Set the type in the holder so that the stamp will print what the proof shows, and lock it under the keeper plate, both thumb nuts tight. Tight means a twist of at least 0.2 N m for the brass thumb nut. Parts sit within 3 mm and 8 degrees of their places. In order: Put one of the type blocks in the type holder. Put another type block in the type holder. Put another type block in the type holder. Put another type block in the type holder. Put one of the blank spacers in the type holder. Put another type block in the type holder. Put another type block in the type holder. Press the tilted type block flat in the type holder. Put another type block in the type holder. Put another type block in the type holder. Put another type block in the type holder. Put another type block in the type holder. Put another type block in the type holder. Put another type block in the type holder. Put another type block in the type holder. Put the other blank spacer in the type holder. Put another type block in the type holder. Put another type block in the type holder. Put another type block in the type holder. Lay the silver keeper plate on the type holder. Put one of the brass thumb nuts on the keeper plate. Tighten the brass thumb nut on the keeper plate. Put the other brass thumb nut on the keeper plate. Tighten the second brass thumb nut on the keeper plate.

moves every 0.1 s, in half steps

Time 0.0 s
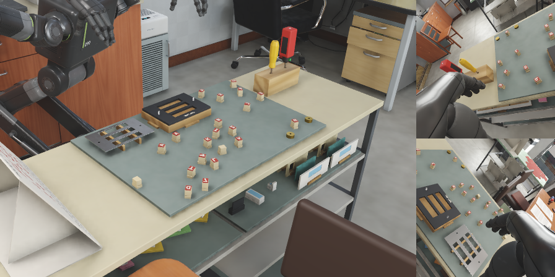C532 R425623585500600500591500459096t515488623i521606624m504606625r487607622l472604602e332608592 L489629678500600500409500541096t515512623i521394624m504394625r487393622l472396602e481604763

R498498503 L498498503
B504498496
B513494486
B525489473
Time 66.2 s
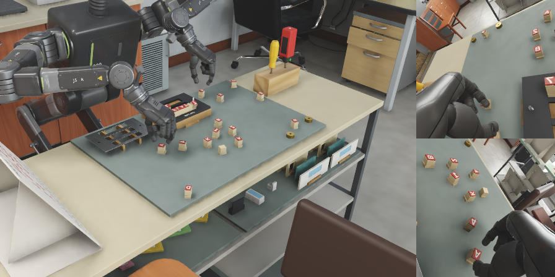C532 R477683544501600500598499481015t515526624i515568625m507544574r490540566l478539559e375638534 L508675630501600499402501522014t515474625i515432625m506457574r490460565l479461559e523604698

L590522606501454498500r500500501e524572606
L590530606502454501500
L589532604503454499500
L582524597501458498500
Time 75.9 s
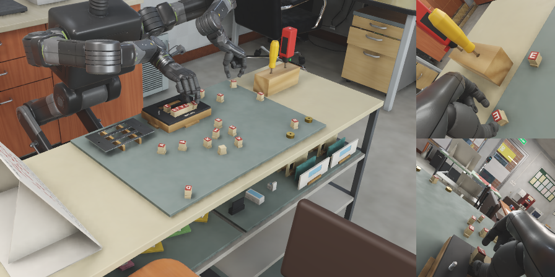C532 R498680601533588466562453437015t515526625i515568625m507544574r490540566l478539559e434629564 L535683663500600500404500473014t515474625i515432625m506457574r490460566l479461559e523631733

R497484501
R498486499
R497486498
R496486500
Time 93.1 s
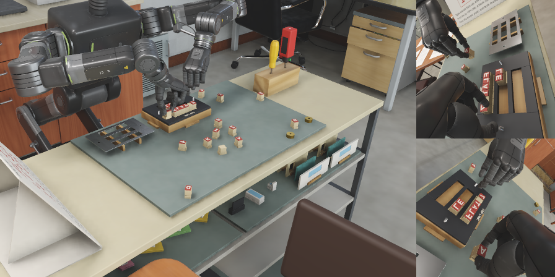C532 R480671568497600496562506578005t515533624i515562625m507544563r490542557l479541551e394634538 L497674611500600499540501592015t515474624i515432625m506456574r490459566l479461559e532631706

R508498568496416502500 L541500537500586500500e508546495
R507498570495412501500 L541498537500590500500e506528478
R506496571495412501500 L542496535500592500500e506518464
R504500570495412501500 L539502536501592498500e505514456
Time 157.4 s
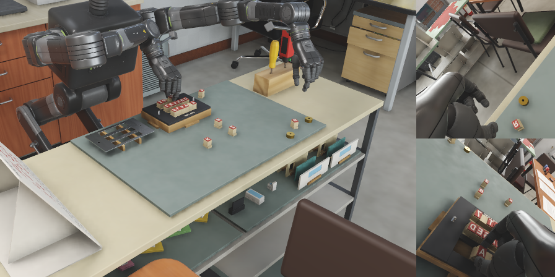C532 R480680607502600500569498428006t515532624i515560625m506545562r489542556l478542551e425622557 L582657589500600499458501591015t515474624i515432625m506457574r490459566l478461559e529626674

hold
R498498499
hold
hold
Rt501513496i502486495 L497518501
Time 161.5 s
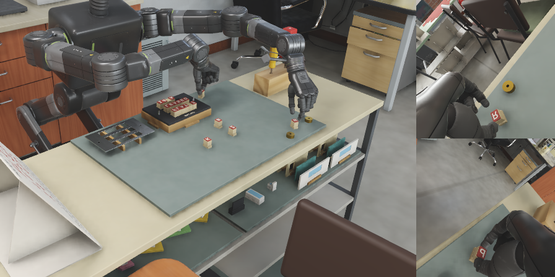C532 R505687638500600500539500592007t515531625i515562626m506544574r490540566l479539559e438641566 L582682589500600499458501591015t515474624i515432625m506457574r490459566l478461559e532636679

Rt501514495i502485494m500500497r500500497l500500497
Rt501515495i502485495m500500497
R497484501m500500497r500500497l501501497
R497458501t502515495m500500497r500500497
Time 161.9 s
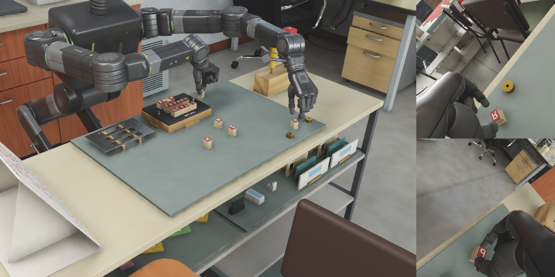C532 R505687638500600501540500592005t515532624i516560625m507544571r490540563l479540556e438641566 L582683589500600499458501591015t515474624i515432625m506457574r490459566l478461559e532637679

R495444497500506500500i503485495m500500497l501501498
R491452492501516498500m500500497r500500497l500500498
R483462485501532498500
R477460477502552497500m500500497r500501497l500500498
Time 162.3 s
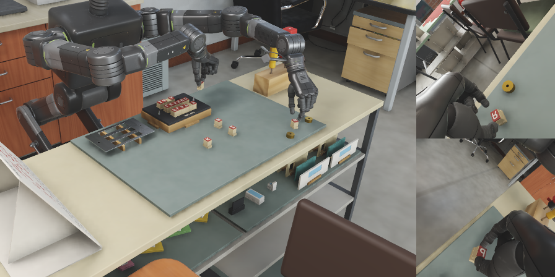C532 R504678636500600501550499587005t515532624i517560626m507544567r490540560l479540554e435635563 L582683589500600499458501591015t515474624i515432625m506457574r490459566l478461559e532637679

R470460468504568498500
R465464462505578496500t502514496m500500497r500501498l500501498
R463472461503584495500
R463484465503584495500m500501498r500501499e453436492
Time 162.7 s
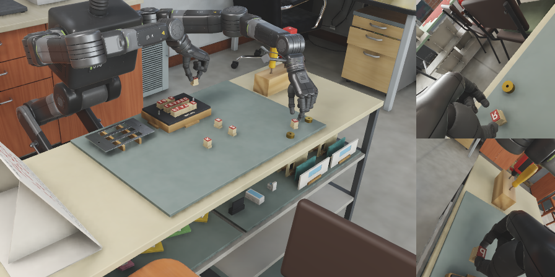C532 R498671629504600502586495551005t515532624i517560626m507544564r490541557l478541552e423619557 L582683589500600499458501591015t515474624i515432625m506457574r490459566l478461559e532637679

R463494465503586495500e469452500
R463500461503590495500
R464496459500592493500r500501499
R461498460499594495500
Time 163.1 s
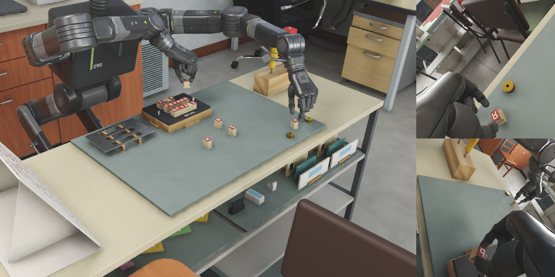C532 R491671621509600500599491492006t515532624i517560626m507545563r490542557l478541551e418610558 L582683589500600499458501591015t515474624i515432625m506457574r490459566l478461559e532637679

R462498463497590493500e519456546
R467498466496582495500e524462550
R473500472497568498500e525476543
R479508480498550499500e523490531
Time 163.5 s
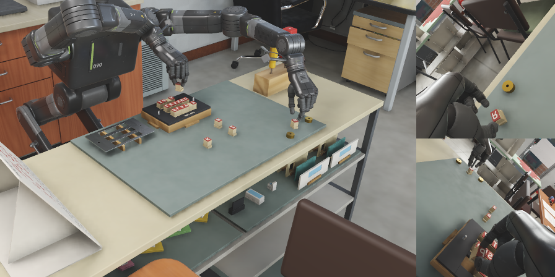C532 R485671614511599493579486441006t515532624i517560626m507545563r490542556l478541551e422602567 L582683589500600499458501591015t515474624i515432625m506457574r490459566l478461559e532637679

R485520486497532501500
R490534494497516501500
R494538499
R497524501
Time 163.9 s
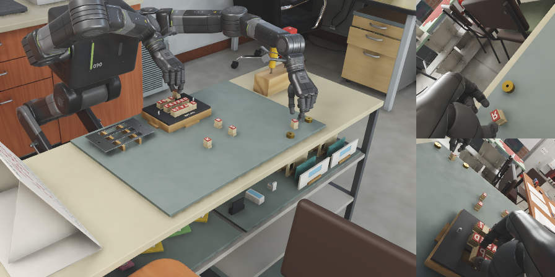C532 R484677612510599490570485430006t515532624i517560626m507545563r490542556l478541551e426604569 L582683589500600499458501591015t515474624i515432625m506457574r490459566l478461559e532637679

hold
hold
hold
R496500500501504498500t503514495
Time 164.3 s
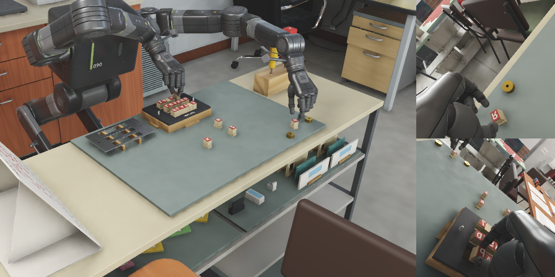C532 R484678612510599490570486430006t515532624i517560626m507545563r490542556l478541551e426605570 L582683589500600499458501591015t515474624i515432625m506457574r490459566l478461559e532637679

R493502496502508497500
R491504492500510496500
R491504495
R494504499500502500500
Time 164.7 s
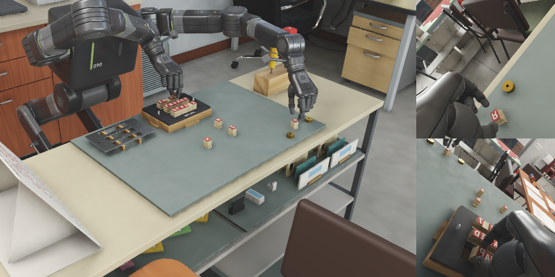C532 R483679611512599490566484426006t516532624i517560626m507545563r490542556l478541551e427605570 L582683589500600499458501591015t515474624i515432625m506457574r490459566l478461559e532637679

R496502502502500501500
R497502501506500506500
R499502497512500512500
R501502494517500515500
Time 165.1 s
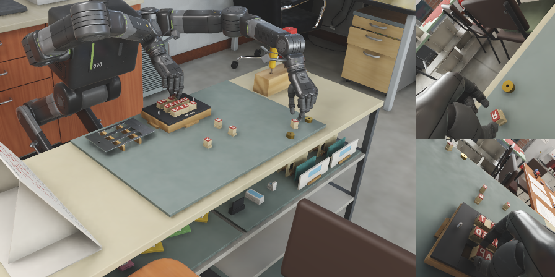C532 R483680611506600495566492426006t516532624i517560626m507545563r490542556l478541551e426606568 L582683589500600499458501591015t515474624i515432625m506457574r490459566l478461559e532637679

R500502493514500511500
R498502496507500507500
hold
hold
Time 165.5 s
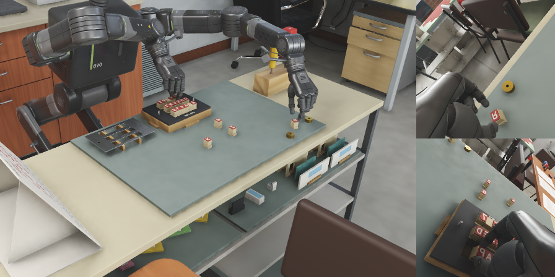C532 R483681610502600500566499425006t516532624i517560626m507545563r490542556l478541551e425608565 L582683589500600499458501591015t515474624i515432625m506457574r490459566l478461559e532637679

hold
R497500501t502513497i501486495 L497514498i500501500
Rt501506499i500494498 L495530497t500497501i500505500
Rt500499500i501500500 L495528497
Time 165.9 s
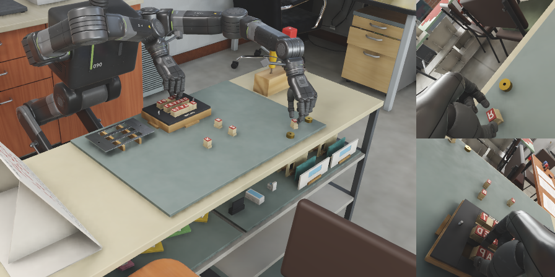C532 R483681610502600500567499425007t516531624i516561626m507545563r490542556l478541551e425609565 L582687589500600499458500591013t515473624i515434626m506457574r490459566l478461559e533638678

R496500500i501501500 L497512501t500496500i500505500
R495498501t500498500i500501500 L497500501t500494500i500505500
R495496501t500498500i499502500 L497498501
R496490502t500496500i500504500 Lt500499500i500502500
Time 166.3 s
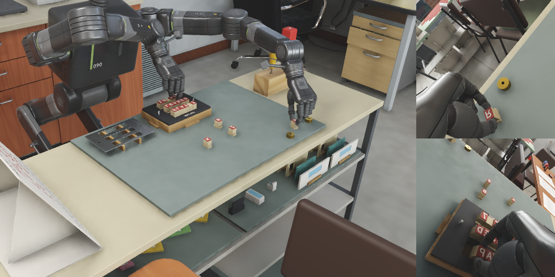C532 R482681610502600500566499425010t516529624i516563626m507545563r490542556l478541551e425609565 L582688589500600499458501591007t515469625i515438626m506457574r490459566l478461559e533639679

R496482502t500497500e493488500 L497494501t501494498i501507498m500500499r500500499
R497466501t500499500i500504500m500499503r500499502l500499501e488480504 L497470501t501489496i502513495m500500497r500500497l501500497
R494456499i499502500m500499506r500499504l501497503 L495446501500502500500t501488496
R474454489t500499500l501498505 L484442504500512500500t501486495i502513495m500500497r500500497
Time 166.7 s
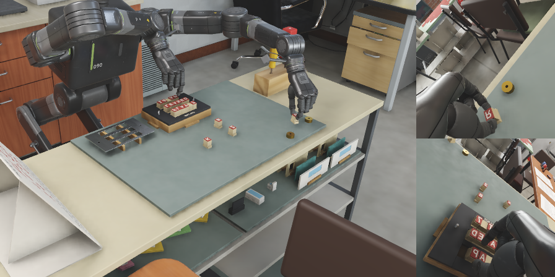C532 R482674610502600500566499425014t516527624i516568626m507544567r490541559l479539553e423605566 L582681589500600499459501591006t515469624i516440625m506456571r490459563l479461557e532637678

R452458475500498500500t499499500m500500506r500499506 L466456510503526499500t502485495m500500497r500500497l501499498
R423452460500494500500m500499505 L441478516503546499500i502513495m500500497l501499498e504496521
R405444452501494503500r500499505l500500502 L421490522504564500500m500500497r500500497l500500498e505504526
R401442451501494503500m499500502r500500502 L401496528504580500500i502514495m500500497l500500498e506512525
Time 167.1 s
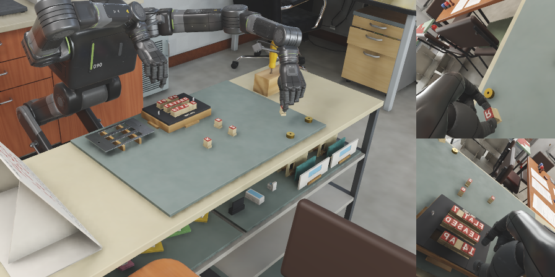C532 R466664602501600500569499427014t515526624i516568626m507543573r490540565l479539557e407601557 L569678592501600502493498600005t515468624i516440625m506456568r490459560l479460554e533636683

R412448456m499500501r500500502l500500502 L387498532504592500500m500500497r500499497l500500498e505516519
R434460467499496502500m500500501 L380496535504600500500e502514508
R456474480m500500501l500500502 L380496535504600500500m500500497r500499498l500499498e500512496
R477486491 L380482535505600499500e499502483
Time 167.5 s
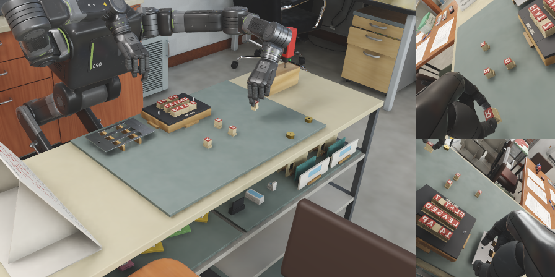C532 R455657596501600500570499429014t515526624i516568626m506543574r490540566l478539559e390600551 L546677599504600503557495582005t515468624i516440625m507456564r490459557l479459552e534638686

L379468534505600499500m500499498r499499498e496494476
L378462535504600498500e495488469
L378466535504600498500e493488465
L379478537503598495500e492492463
